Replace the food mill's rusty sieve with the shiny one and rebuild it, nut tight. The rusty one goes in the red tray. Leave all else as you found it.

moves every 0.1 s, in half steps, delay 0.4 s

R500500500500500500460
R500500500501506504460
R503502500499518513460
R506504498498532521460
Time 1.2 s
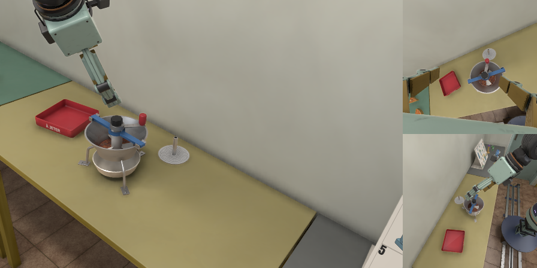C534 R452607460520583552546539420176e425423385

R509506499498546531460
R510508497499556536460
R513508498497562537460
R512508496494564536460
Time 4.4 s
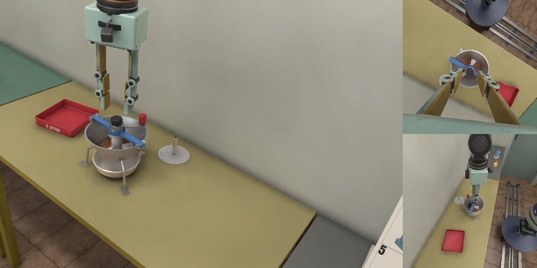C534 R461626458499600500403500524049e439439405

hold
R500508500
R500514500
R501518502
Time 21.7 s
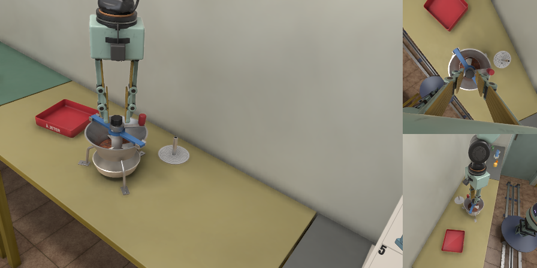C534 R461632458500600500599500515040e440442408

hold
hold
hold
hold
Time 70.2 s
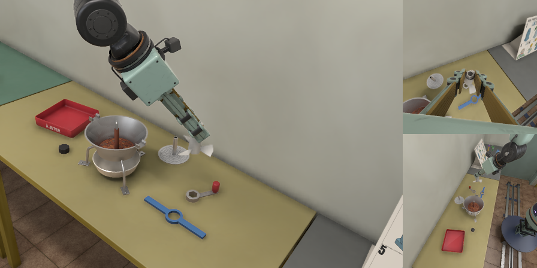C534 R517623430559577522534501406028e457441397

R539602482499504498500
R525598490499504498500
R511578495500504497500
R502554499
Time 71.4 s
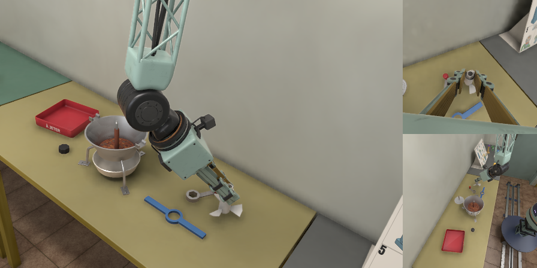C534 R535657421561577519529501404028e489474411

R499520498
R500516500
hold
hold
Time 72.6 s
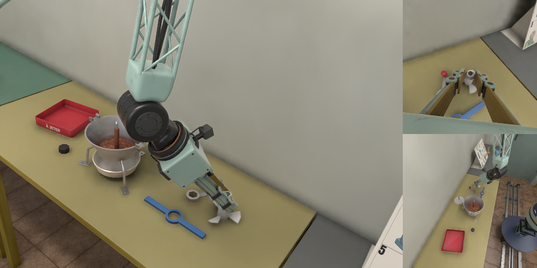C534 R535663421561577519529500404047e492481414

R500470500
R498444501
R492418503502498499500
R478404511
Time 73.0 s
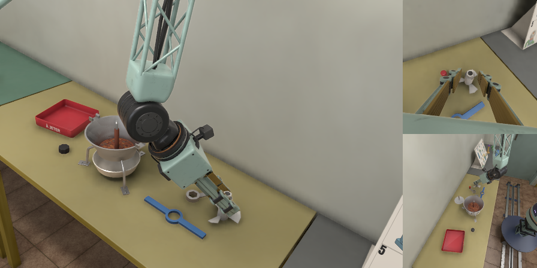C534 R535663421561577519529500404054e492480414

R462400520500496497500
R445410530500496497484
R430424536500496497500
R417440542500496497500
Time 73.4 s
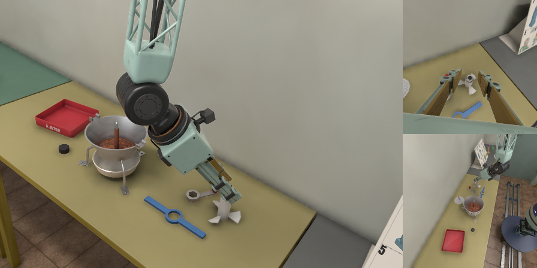C534 R534648421562576520530501405054e484465407

R408454547499496496500
R403464550
R400472550500496497500
R400480550
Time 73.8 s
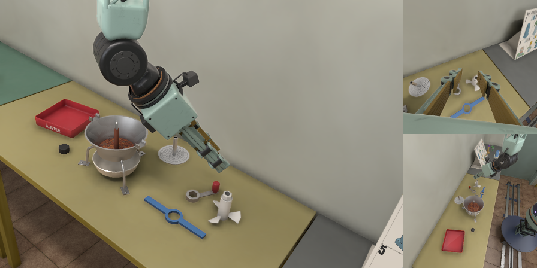C534 R520631428562575522533501406039e464450405

R400486550502496499500
R400490553500496497500
R399494551
R398500554502496499500
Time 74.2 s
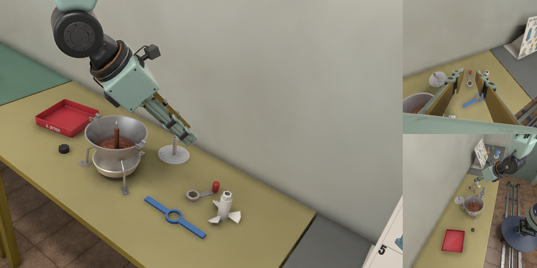C534 R500625438564573524535500406038e443445411

R400504553502496499500
R408514547502496499500
R420528540500496500500
R442542529500496500500
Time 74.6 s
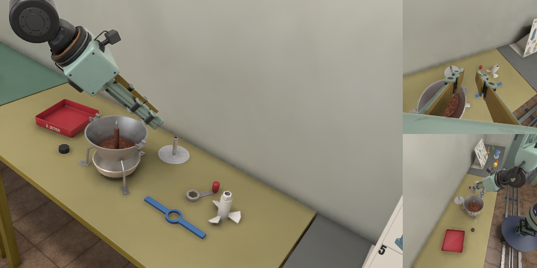C534 R479623449565572526537500407038e422445417

R466552517
R484564509501496502500
R495568504
R498560501501498502500
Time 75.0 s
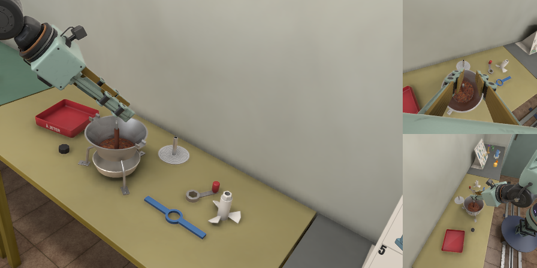C534 R462628457566570527539499408038e406451426

R500544500
R500526500
hold
hold
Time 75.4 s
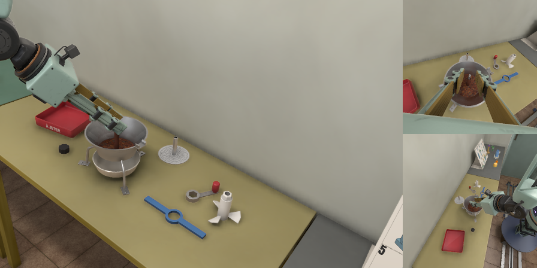C534 R460641458565570528540500408038e405464437

R500500500
R500502500500500500462
hold
hold
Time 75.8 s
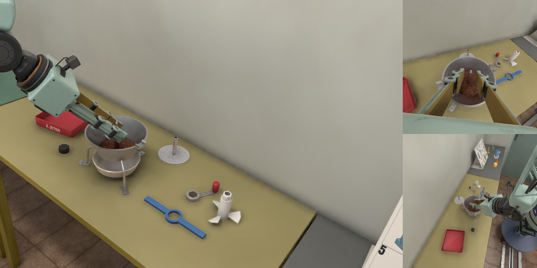C534 R460645458565570528540500408038e405467440

hold
hold
hold
hold
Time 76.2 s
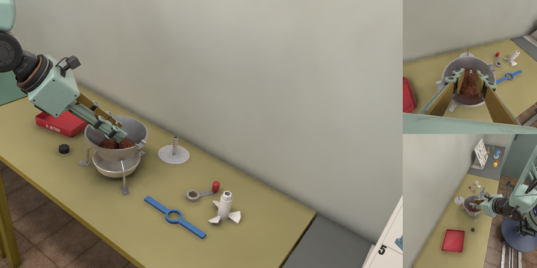C534 R460645458565570528540500408024e405467440

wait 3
R500478500
R500456500
R500436500
R501428502
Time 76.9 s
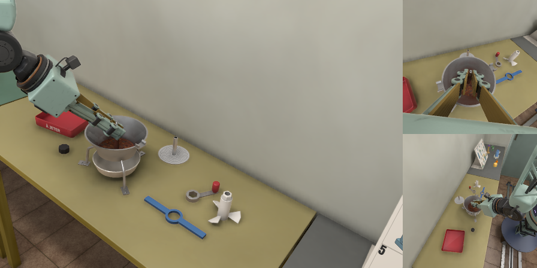C534 R460645458565570528540500408012e405467440

R500424500
R500424500
R500434500
R497444502500500500500
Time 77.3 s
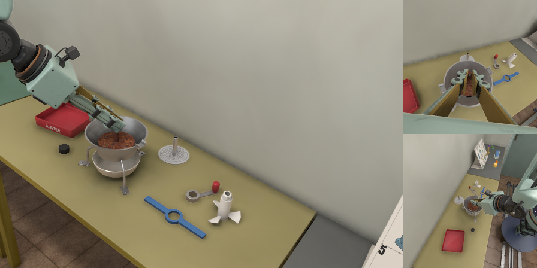C534 R460636458565571528540500408012e405456430

R483458517500498500500
R470472537
R449484559500496497500
R435492574502494499500
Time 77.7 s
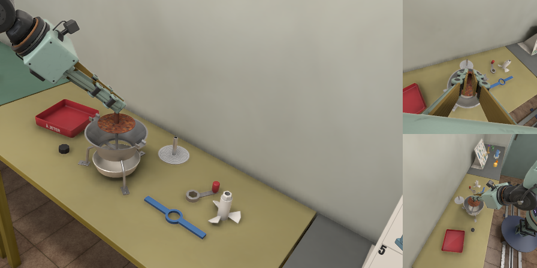C534 R460621458565571528540500408012e404443417

R425500584502492499500
R422504586501492502500
R422510586501490502500
R423514585501490502500
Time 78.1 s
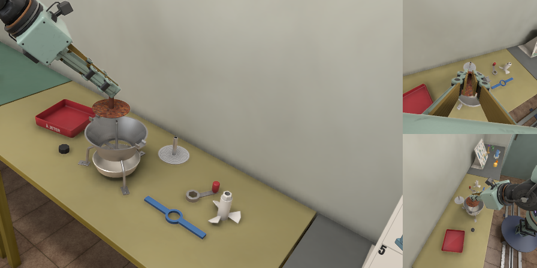C534 R452616467564571529542499409012e397441415

R426522585503490500500
R426532583504490502500
R430546580504488502500
R435558574504488502500
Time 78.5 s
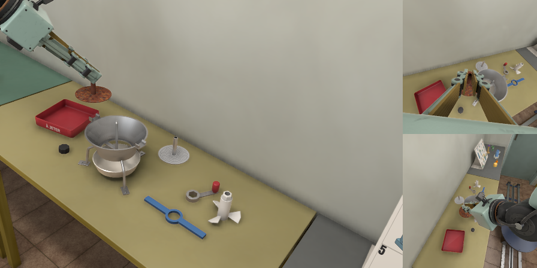C534 R436617484563571531546498411012e386446420

R444574565501488502500
R453588554501488502500
R468596538504488502500
R480596524504490502500
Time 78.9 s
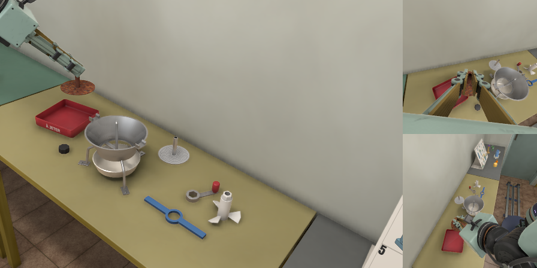C534 R421624501562571535550499414012e376457429

R491578509
R498554501500496503500
R502526499500496503500
R502508499
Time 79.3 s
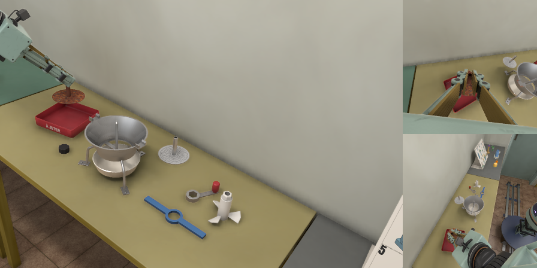C534 R412643511560570538555499417012e370474441

hold
hold
R497514502
R494528505
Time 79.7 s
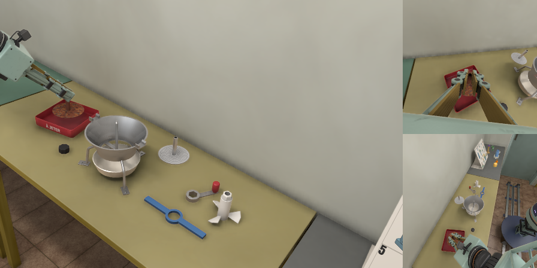C534 R411652512558571541558500418012e370479445

R494542505
R497546500
R499538498
R500526500
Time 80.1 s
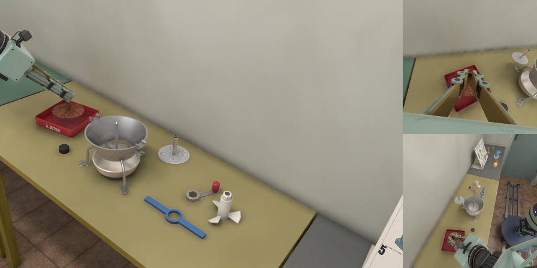C534 R411654512557571540558500418012e369481446

R500512500
hold
hold
R500508500498500501527
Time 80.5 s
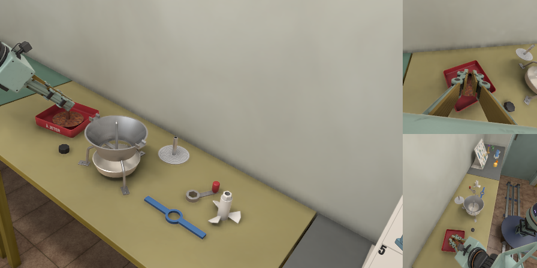C534 R410662512558571541558500418012e368488450

hold
hold
hold
hold
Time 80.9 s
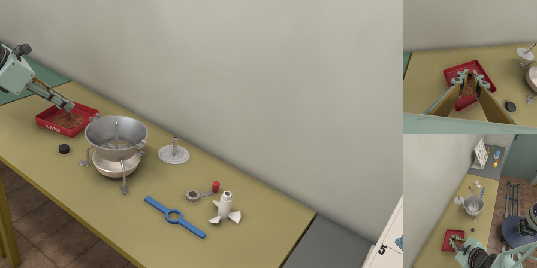C534 R410662512558570541558500418012e368488450

hold
R500488500
R500470500
R503452498
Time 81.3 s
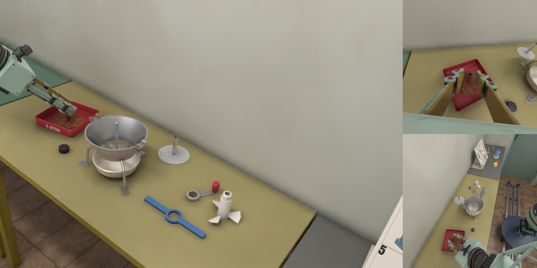C534 R410663512558571540558499418039e368489450

R509442496
R526440491498504501500
R547442483500506503500
R571452476498506504500
R589464470497506502500
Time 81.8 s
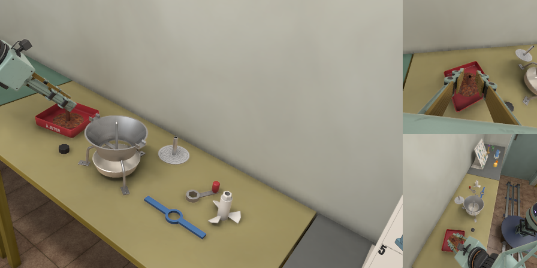C534 R411656512558571541558500418039e369481446

R600474467497506502500
R603480465498506501500
R604486462498506501500
R605492464498504501500
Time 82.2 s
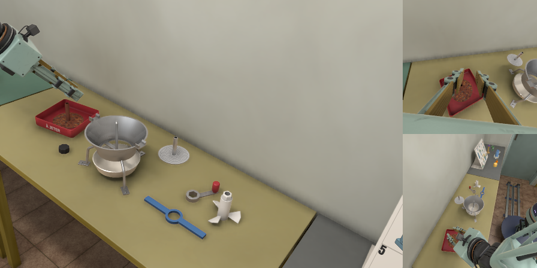C534 R422645508557573538555500417039e381470441

R605496464498506501500
R605498464498506501500
R602502463498506501500
R604504462498504501500
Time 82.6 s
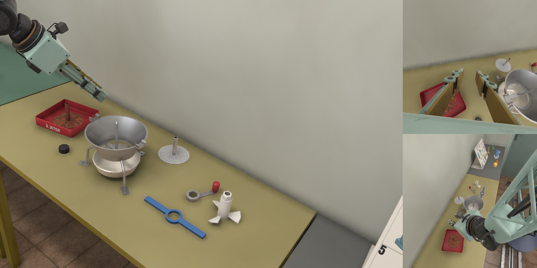C534 R443641501557574535553500415039e398465438

R605504464498504501500
R605508464498506501500
R602512463498506501500
R600518465498506501500
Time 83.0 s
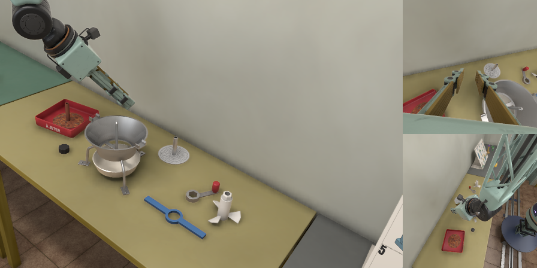C534 R464641493556576533550501413039e416463436

R591524469498506501500
R575532473498504501500
R549536482498504501500
R526534491
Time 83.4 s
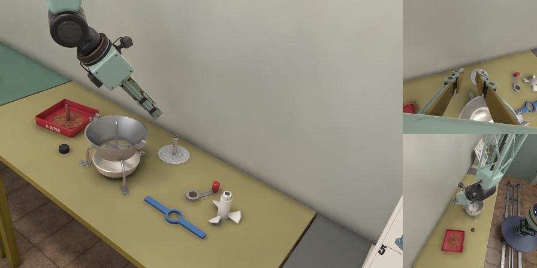C534 R486643486556577530547500412039e434464433

R506526498
hold
hold
R500498500
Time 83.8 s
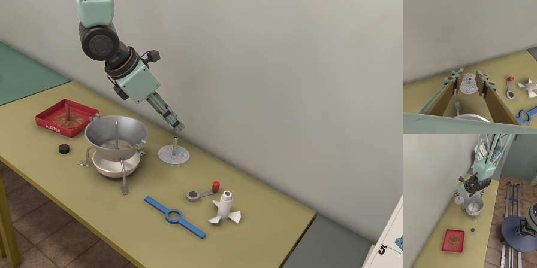C534 R500650481555579528545500410039e444469433

hold
R501508502
R501522502
R501536502
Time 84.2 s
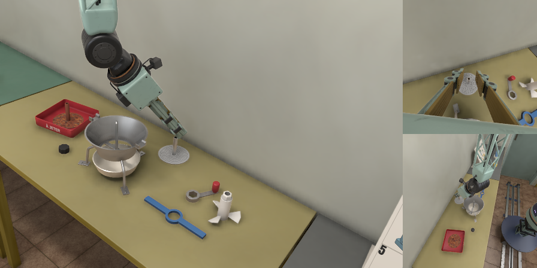C534 R500652481556578528544500410039e444471435

R503540500
R500536500
R500530500
R500520500
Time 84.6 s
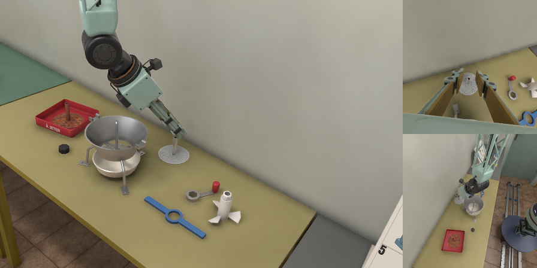C534 R500655481556578527544500410039e445474437

hold
R500500500
R500500500500500500461
hold
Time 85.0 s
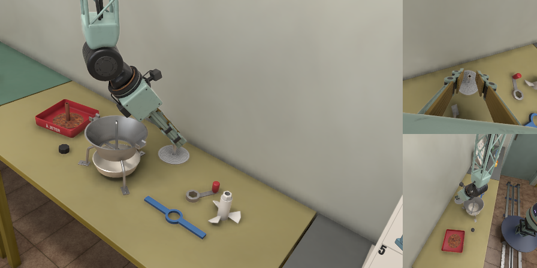C534 R500662481556578527544500410039e447480441

R500500500
hold
hold
hold
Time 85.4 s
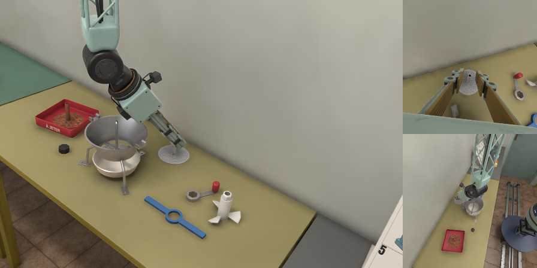C534 R501663481556578528544500410034e447480441

hold
hold
R500482500
R500460500
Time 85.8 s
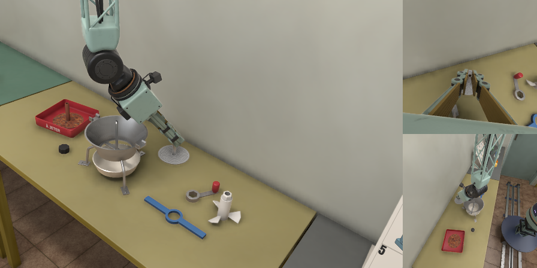C534 R500663481556578527544500410012e447480441

R496430498
R492412496500502500500
R487400492
R482396488
R471400484499504498500
R459404478
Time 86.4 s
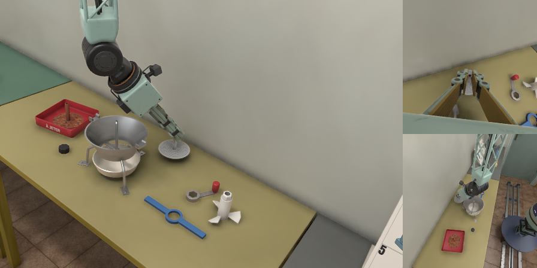C534 R500653481556578528544500410012e444469434

R446414470
R438426461498504501500
R424442456
R416460452497504500500
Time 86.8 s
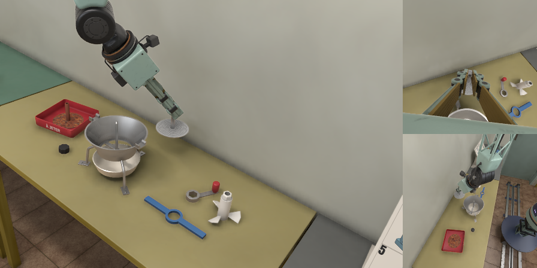C534 R495632478556578527543501410012e435451421

R411480448
R410492447
R423506455498502501500
R437514464497504502500
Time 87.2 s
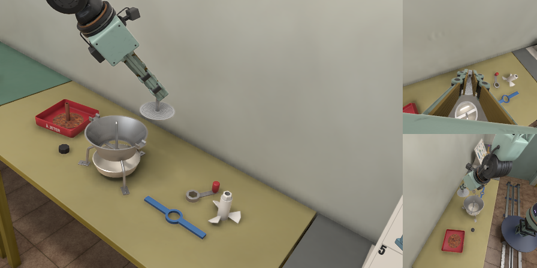C534 R482618470557578527542501409012e423439410

R462524478
R482526488
R496518498
hold
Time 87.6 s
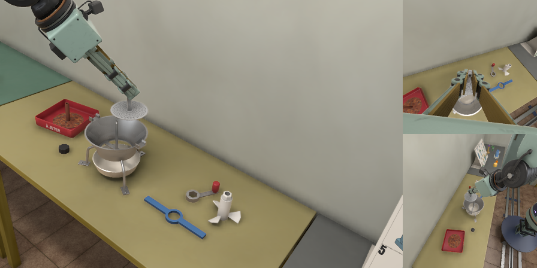C534 R465616461558577527541501409012e411437409

hold
R500500500
R499502498
R499508498
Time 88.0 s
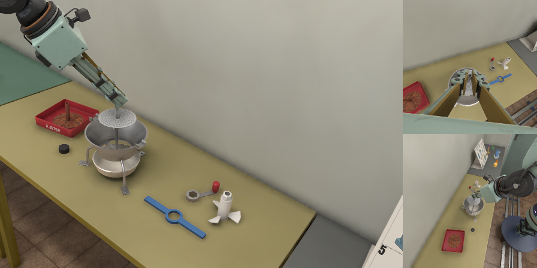C534 R461620459558578524540499408012e410439412

R497516500
R498522501
R500522500
R500532500
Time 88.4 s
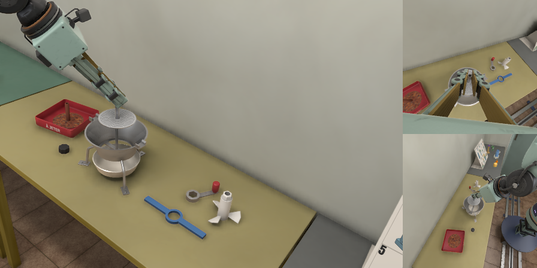C534 R461620458557578524540500408012e410439412

R500546500
R500562500
R500566500
R500564500
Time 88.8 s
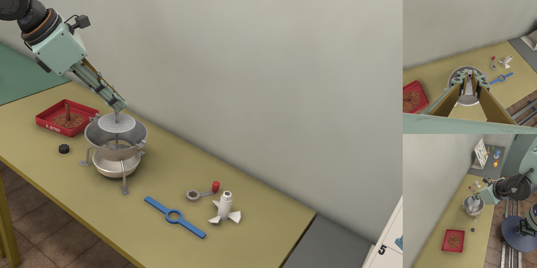C534 R461625458557578524539500408012e410443417

R500558500
R500542500501498502500
R500528500
R502512499
